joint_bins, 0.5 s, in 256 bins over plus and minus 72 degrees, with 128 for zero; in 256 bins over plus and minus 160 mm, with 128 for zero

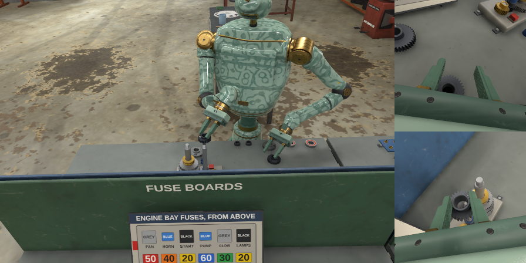R joints 32 -7 -41 102 10 -124 -85, 526 -65 271, 75 -30 -59, -39 -92 -3, 31. L joints -21 48 -35 124 -17 -35 -112, 309 197 62, 75 -33 -57, -38 -92 2, 52. Torso joints 454. Base. Camera 1419 330 1018, -72 -35 -60, -40 92 -5

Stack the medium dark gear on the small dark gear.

128 128 128 128 128 128 128 2 115 129 137 129 117 133 135 121 128 128 128 128
